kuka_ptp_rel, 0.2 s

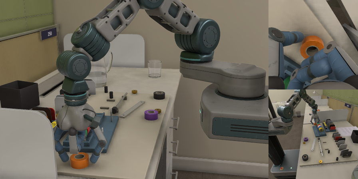R joints 28 -79 50 85 0 45 42, 494 270 37, 0 0 -100, 99 15 0, 59, tips 0 -39 157, -18 0 123, 0 39 157, 22 0 94. Torso joints 575. Base. Camera 138 1038 480, 24 -93 -29, -97 -24 -1

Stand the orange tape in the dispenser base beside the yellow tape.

GRIP(46.5)
SET_thumb({thumb_x 0.0, thumb_y 7.3, thumb_z 0.1})
SET_middle({middle_x 0.0, middle_y -7.2, middle_z -0.2})
